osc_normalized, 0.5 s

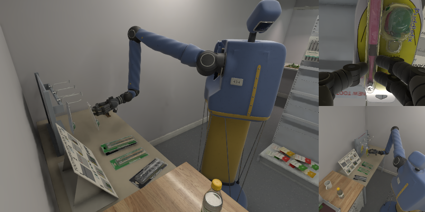R 321 -951 1026, 79 -59 -16, 60 80 2, 10, tips 0 -17 176, 15 15 178, -15 15 178. Base. Camera 1246 -245 1582, -87 -23 -43, -26 96 2

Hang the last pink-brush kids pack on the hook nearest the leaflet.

[-0.033, -0.201, -0.005, -0.137, -0.167, 0.002, 1.00, 0.000, 0.000, 0.000, 0.000, 0.000, 0.000, 0.000, 0.000, 0.000, 0.000, 0.000, 0.000]
